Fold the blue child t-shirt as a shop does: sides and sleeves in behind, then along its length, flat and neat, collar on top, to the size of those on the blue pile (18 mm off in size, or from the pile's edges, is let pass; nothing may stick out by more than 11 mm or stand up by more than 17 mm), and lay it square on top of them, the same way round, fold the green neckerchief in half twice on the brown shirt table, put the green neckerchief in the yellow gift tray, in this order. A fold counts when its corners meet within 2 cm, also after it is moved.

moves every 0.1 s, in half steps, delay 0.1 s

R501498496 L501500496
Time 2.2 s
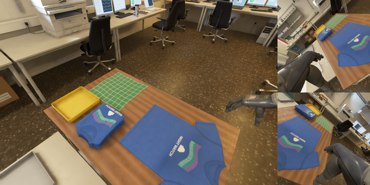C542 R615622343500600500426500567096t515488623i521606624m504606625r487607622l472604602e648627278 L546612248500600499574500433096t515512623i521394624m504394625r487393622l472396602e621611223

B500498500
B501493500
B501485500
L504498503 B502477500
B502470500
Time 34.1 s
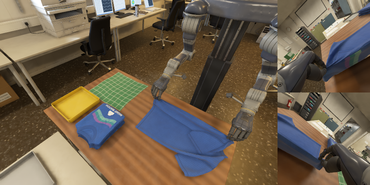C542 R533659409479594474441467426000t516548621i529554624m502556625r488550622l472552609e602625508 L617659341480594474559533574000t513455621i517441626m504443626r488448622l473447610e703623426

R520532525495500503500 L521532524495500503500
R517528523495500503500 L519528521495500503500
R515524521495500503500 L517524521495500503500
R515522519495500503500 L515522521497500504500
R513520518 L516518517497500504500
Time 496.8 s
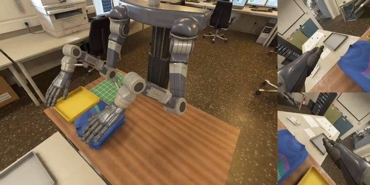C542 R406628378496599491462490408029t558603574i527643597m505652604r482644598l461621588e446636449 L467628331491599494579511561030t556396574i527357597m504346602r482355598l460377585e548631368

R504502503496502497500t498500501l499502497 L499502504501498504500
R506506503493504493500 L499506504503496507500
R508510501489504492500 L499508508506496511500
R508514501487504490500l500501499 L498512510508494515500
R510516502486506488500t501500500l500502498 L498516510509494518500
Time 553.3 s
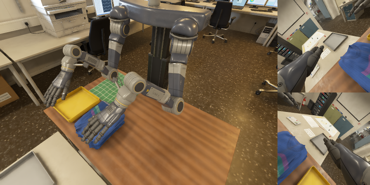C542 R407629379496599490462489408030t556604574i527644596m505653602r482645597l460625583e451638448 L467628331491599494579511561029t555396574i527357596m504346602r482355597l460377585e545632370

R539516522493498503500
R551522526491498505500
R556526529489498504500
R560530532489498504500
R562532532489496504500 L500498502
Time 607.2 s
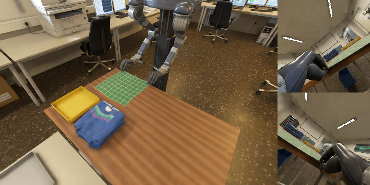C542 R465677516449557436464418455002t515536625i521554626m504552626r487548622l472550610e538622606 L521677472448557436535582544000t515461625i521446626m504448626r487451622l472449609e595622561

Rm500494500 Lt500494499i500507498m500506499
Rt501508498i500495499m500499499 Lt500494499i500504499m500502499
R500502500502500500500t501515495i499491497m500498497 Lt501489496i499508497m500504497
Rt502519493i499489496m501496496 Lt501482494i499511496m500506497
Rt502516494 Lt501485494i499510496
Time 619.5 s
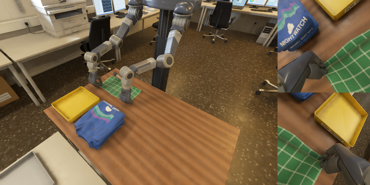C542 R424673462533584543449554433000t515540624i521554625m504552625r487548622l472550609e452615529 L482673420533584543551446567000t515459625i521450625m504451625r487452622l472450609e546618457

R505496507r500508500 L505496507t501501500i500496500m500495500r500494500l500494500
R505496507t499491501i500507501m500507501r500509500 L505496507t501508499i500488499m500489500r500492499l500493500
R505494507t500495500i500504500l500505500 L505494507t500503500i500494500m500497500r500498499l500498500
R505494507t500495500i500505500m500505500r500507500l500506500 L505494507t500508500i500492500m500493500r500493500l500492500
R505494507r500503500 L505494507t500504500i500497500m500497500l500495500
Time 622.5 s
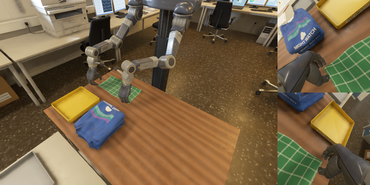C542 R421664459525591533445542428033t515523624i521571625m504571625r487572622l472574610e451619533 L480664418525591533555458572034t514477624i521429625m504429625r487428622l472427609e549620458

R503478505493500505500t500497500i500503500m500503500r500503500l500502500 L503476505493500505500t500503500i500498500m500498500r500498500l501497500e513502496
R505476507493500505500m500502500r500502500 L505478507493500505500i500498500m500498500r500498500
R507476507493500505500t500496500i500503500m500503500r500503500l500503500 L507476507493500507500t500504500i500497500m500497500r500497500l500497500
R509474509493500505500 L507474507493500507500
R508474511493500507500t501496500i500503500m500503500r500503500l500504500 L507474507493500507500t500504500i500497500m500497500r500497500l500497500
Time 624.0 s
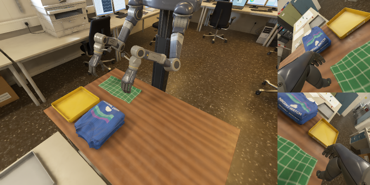C542 R426646464510599513440517422057t515511624i521583625m504583625r487583622l472585610e455629544 L484646422510599513560484578057t515490624i521417625m504417625r487417622l472414609e559627461

R505490507498500502500m500501500 L503490505498500502500
R503494505498500502500 L501492504
hold
hold
hold
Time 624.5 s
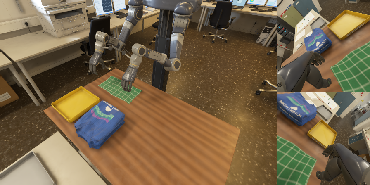C542 R426644465508599511439514422060t515510624i521584625m504584625r487585622l473586610e455630545 L484644423509599511560486579060t515491624i521416625m504416625r487415622l472413609e560628461

B500498502
B498493506
R502498502 L502498502 B496485513
B494477520
B493469527
B491461534
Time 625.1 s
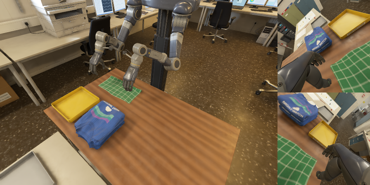C542 R427644466508599512443514419060t515510624i521584625m504584625r487585622l473586610e450630548 L486644426508599512556486581060t515491624i521416625m504416625r487415622l472413609e559628470

B490455540
B489449544
B489444548
B488440553
B488437556
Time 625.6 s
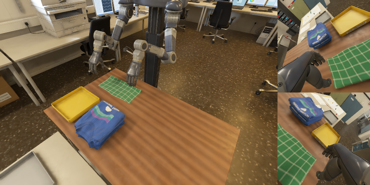C542 R425644468506599513457514411060t515510624i521584625m504584625r487585622l473586610e434630553 L490644439506599513542486590060t515491624i521416625m504416625r487415622l472413609e555628495

B487434558
B486432560
B486431561
B487431560
B487432559
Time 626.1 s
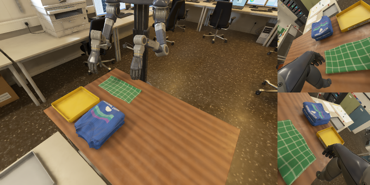C542 R423644471503599514479514403060t515510624i521584625m504584625r487585622l473586610e412630555 L493644457503599514521486597060t515491624i521416625m504416625r487415622l472413609e543628527

B487435558
B487438555
B488442551
B489446547
B490452542
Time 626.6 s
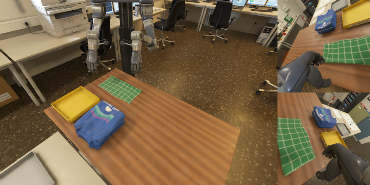C542 R419644473500599514499514401060t515510624i521584625m504584625r487585622l473586610e392629553 L491644474500599514500486599060t515491624i521416625m504416625r487415622l472413609e526628552

B491458537
B492465531
B494473525
B495481517
B497488510
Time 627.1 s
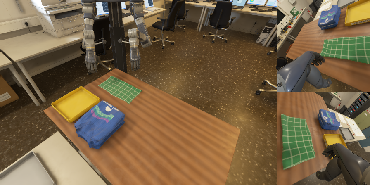C542 R417644473499599514511514402060t515510624i521584625m504584625r487585622l473586610e382629550 L488644483498599514488486598060t515491624i521416625m504416625r487415622l472413609e516628564

B499495505
B501495505
B503488511
B505478520
B507470528
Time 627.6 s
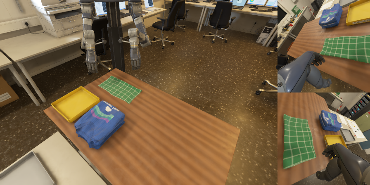C542 R419644472497599514515514402060t515510624i521584625m504584625r487585622l473586610e379630547 L489644484497599514485486598060t515491624i521416625m504416625r487415622l472413609e512628565

B509463535
B511456541
B513450547
B514445552
B516441556
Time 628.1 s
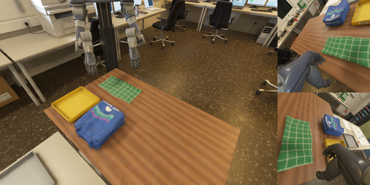C542 R419644462496599513529514405060t515510624i521584625m504584625r487585622l473586610e369630528 L487644484496599514470486594060t515491624i521416625m504416625r487415622l472413609e497628569

B517437560
B518435562
B519433563
B519433564
B519433564
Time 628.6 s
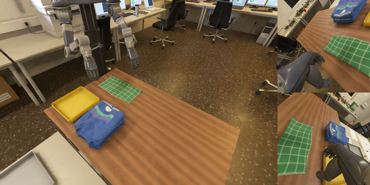C542 R423644447493599512551514415060t515510624i521584625m504584625r487585622l473586610e359629499 L484644484493599512449486585060t515491624i521416625m504416625r487415622l472413609e474628569

B518435562
B517438559
B515442556
B514446552
B513451546
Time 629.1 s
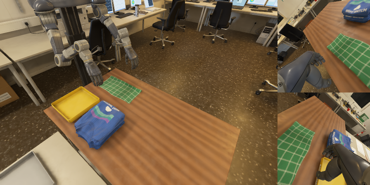C542 R431644433490599510569514429060t515510624i521584625m504584625r487585622l473586610e357630471 L482644484490599510431486571060t515491624i521416625m504416625r487415622l472413609e454628564

B511457540
B509465534
B507472527
B505480519
B502488511
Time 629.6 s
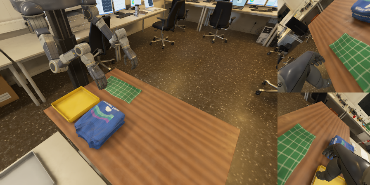C542 R437644426489599509577514438060t515510624i521584625m504584625r487585622l473586610e358630456 L481644483489599509422486561060t515491624i521416625m504416625r487415622l472413609e443628560

hold
hold
hold
hold
hold
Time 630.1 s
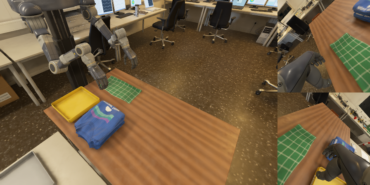C542 R438644427489599508578514439060t515510624i521584625m504584625r487585622l473586610e358630455 L481644484489599509422486560060t515491624i521416625m504416625r487415622l472413609e443628560

hold
hold
hold
R497500506 L493500503
R494502511500500498500t500499500m500501500l500501500 L487502504498500502500t500501500i500499500m500499500r500499500l501499500
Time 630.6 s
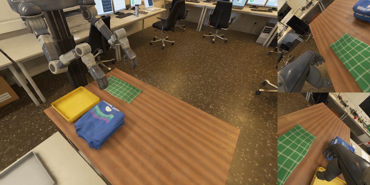C542 R438644426489599508578514439060t515510624i521584625m504584625r487585622l473586610e358630455 L481644484489599509422486560060t515491624i521416625m504416625r487415622l472413609e442628560

R489504519503500494500 L479504505494500501500
R486504526503502492500t500498500i500501500m500502500r500501500l500502500 L471504505492500501500i500498500m500499500r500498500l500499500
R483506534505502493500m500501500 L462508508491500503500t500501500i500499500
R480510539506502491500t500498500i500502500m500502500r500502500 L456510509491498503500t500502500i500498500m500498500l500499500
R477512543506502491500m500501500 L452512511489498502500i500499500
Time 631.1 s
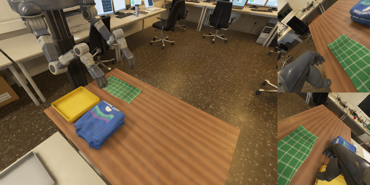C542 R435646433495599512578511439062t515508624i521585625m504586625r487586622l473588609e353635461 L473646485487599502422488561062t515492624i521414625m504415625r487413622l472412609e436633563

R474514549506502489500t500498500i500502500m500502500r500502500l500502499 L446514510487500504500t500502500i500498500m500498500r500498500l500498500
R473516552506502489500 L444514511487500504500
R473516552508500487500t500498500i500502500m500502500r500502500l500503499 L441516513487500504500t500502500i500498500m500498500r500498500l500498499
R473516554508500487500l499504499 L439518513485500504500
R473518554508502487500t500498500i499502500m500502500r500502500l499505499 L439518513485500506500t500502500i500498500m500498500r501498500l500497499
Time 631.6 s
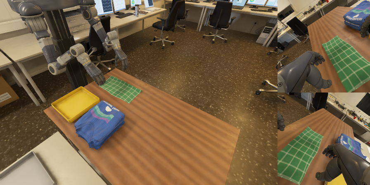C542 R428650447506598518578506438067t515506624i522588625m504588625r487589622l473588609e341643473 L458650487484598490422493562067t515494624i521412625m504412625r487411622l473411609e420642570

R473520552508502489500 L441518513487500504500
R474520551506500489500t500498500i500502500m500502500r500502500l500502499 L444520511487500504500t500502500i500498500m500498500r500498500l499496499
R474520547506500489500 L447520512489500504500l500498499
R477518543506500491500t500498500l500503499 L452520511489500504500t500502500r500499500
R480518537505500493500i500501500l499504499 L458518510491500503500r500499500l500499500
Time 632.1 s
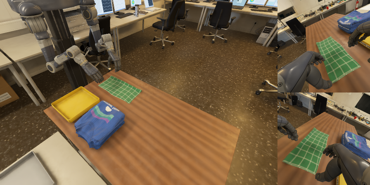C542 R422655460517596524578502438072t515504624i521590625m504591625r487591622l473589609e329647488 L443655489480596478422498562072t515496624i521409625m504409625r487409622l472408608e399647576

R483520532503500492500 L466518509494500501500
R486518524503500494500 L474518508494500501500
R487518516 L483518507
R490518511 L489518506
R495520505 L493520505
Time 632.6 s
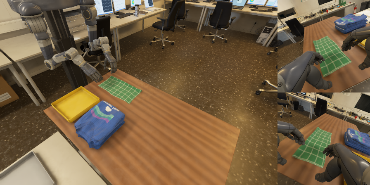C542 R418660467521594527578500438073t515503624i521591625m504591625r487591622l472592608e321646497 L436660491479594473422500562073t515497624i521409625m504409625r487408622l472407608e385646579

R495522503 L495520505
R495522505 L495522505
R495522505 L493522503
R495520503 L493522503
R495518503 L495520503
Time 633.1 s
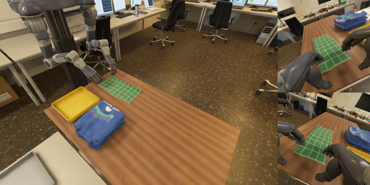C542 R417667468521594527578500438073t515502624i521591625m504591625r487591622l472592608e318646501 L434666492479594473422500562073t515497624i521409625m504409625r487408622l472407608e380645580

R497516504 L497516504
R498512502 L500510502
R498508502 L498506502
L498504502
hold
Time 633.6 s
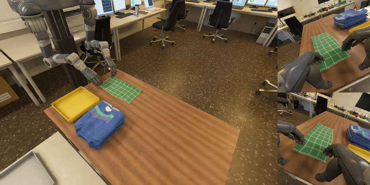C542 R417670468521594527578500438073t515502624i521591625m504591625r487591622l472592608e317645502 L434670492479594473422500562073t515497624i521409625m504409625r487408622l472407608e378645581

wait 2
R500500502
R500502502 L500502502
R500506502 L500506502498500502500
R500508502498500502500 L498508502
R499510504 L498508502
